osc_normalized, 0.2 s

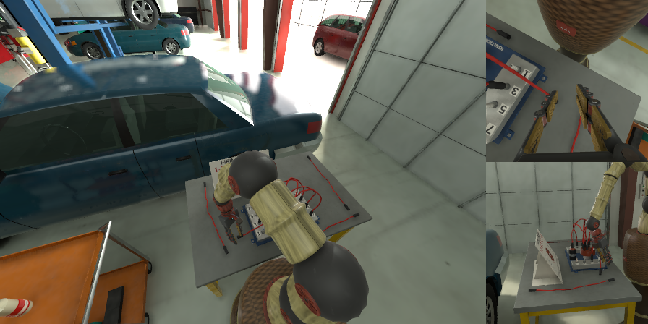R 371 93 108, -36 -12 -93, -51 86 9, 42. Base. Camera 54 167 1006, 66 -23 -71, -32 -95 0

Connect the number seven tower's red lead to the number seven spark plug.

[0.161, 0.087, -0.070, 0.010, -0.005, 0.365, 0.36, 0.000, 0.000, 0.000]
